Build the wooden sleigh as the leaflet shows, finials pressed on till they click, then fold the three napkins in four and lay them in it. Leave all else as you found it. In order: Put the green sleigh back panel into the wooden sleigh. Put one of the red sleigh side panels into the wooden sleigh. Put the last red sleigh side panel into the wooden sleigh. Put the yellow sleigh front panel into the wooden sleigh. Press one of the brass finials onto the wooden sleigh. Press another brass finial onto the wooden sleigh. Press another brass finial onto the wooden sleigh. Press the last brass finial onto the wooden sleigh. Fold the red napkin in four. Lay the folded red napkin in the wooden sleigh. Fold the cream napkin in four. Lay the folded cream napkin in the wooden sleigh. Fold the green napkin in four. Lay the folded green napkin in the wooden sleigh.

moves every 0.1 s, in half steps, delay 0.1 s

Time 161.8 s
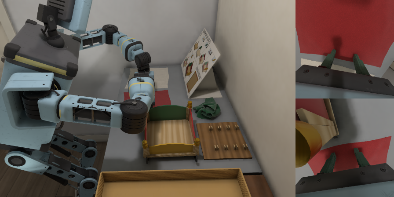C535 R480687479500600500400500501056e475623402 L482687534500600501400500502054e432613590

R500508500 L500508500
R500506500 L500506500
R500506500 L499506499
R500506500 L499508499
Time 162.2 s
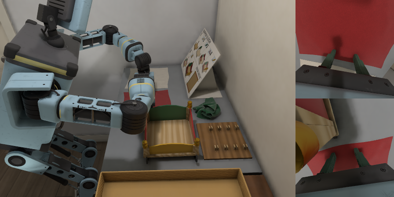C535 R480688479500600500400500501056e475624402 L482688534500600501400500502054e432614590

R500506500 L500508500
R500508500500500500497 L500508500
hold
R500508500500500500494 L500508500499498501493
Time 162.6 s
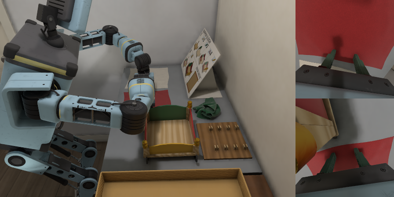C535 R480688479500600500400500501053e475624402 L482688534501600501400501502054e432614589

R500506500
L499506501
hold
R501506499500500500494 L499506501501500501495
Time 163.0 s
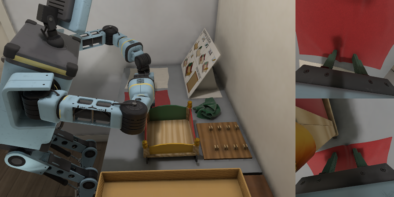C535 R480688479500600500400500501048e475624402 L482688534501600500400501501047e432615590

hold
R501506499500500500494 L499508501500500500494
hold
R500506500500500500495 L499508501500500503495
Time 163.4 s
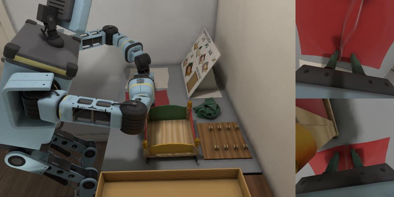C535 R480688479500600500400500501036e475624402 L482688534501600500400501501036e432615590

L501506501
R500508500500500500494 L501506501500500500494
hold
R500506500 L499508501
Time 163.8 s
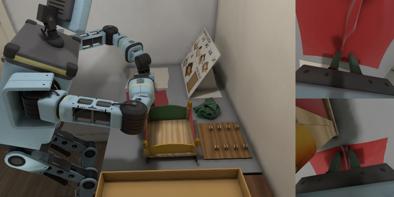C535 R480688479500600500400500501026e475624402 L482688534501600500400501501026e432615590

hold
R501506499500500500494 L499506501500500503494
hold
L499508501500500500500
hold
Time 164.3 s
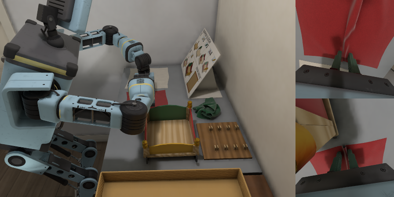C535 R480688479500600500400500501020e475624402 L482688534500600500400500501020e432615590

R500508500500502500495 L499506501500500500495
hold
R501506499500500500494 L500508500501500501494
hold
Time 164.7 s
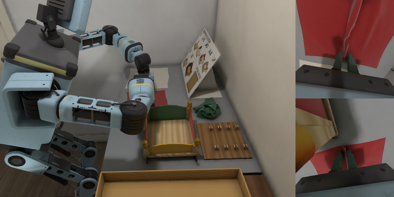C535 R480688479500600500400500501009e475624402 L482688534501600500400501501009e432615589

R501506499500500500497 L499506501499500501497
hold
R501508499499500501495
L499508501
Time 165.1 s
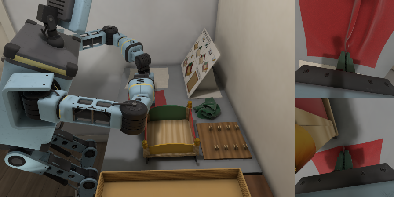C535 R480688479500600501400500501002e475624402 L482688534500600500400500501003e432615590

R501506499
hold
hold
L499506501
hold
hold
hold
L500508503
hold
hold
R501508499
L499506501
hold
hold
R501506499 L500508503
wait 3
L499506501
hold
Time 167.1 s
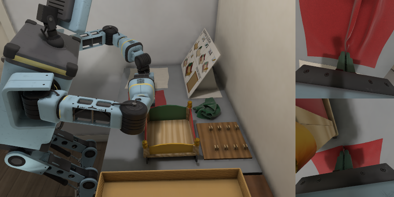C535 R480688479500600500400500501002e475624402 L482688534500600500400500501003e432615590

R501508499
hold
R501506499 L500508503
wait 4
R501508499 L499506501
hold
hold
R501506499 L501508501
hold
hold
L500506503
hold
R501508499
hold
hold
R501506499
L500508503
hold
hold
L500506503
R501508499
hold
hold
R501506499 L501508501
hold
hold
hold
R501498499 L501498501
R504488499 L503488503
R507472498 L507472501
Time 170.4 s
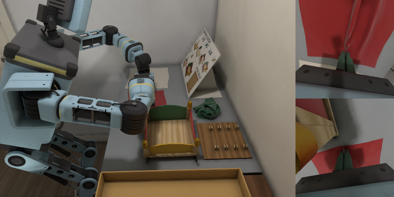C535 R481687479500600500400500501002e475623402 L482688534500600500400500501003e432614590

R508460500 L508460500
R514454500 L514456500
R520454500 L518456501
R524456498 L525456500
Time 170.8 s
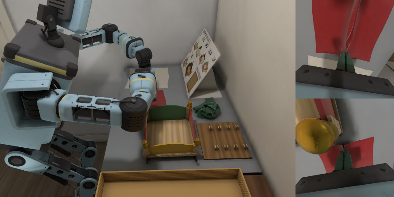C535 R484678479500600500400500501002e476619402 L485678534500600500400500501003e432611589

R525458500 L528458500e513474484
R528460500 L530458501
R530460501 L530460501
R531462500 L530462501
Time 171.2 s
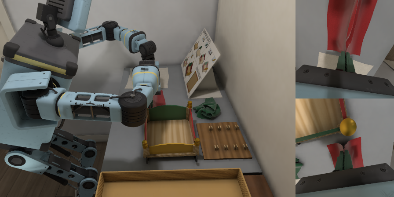C535 R489669479500600500400500501002e476614403 L491670534500600500400500501003e435606586

R531458500 L533460501
R531462500 L534462500
R535464498 L535464498
R537468499 L535468498
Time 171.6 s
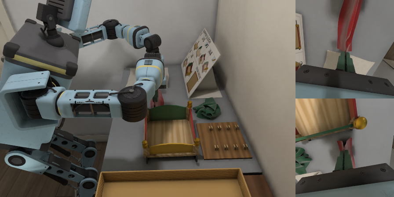C535 R497661479500600500400500501002e477609404 L498661534500600500400500501003e438603582

R534472500 L535474501
R528480500 L530480501
R521486498 L520486500
R510494498 L508492500
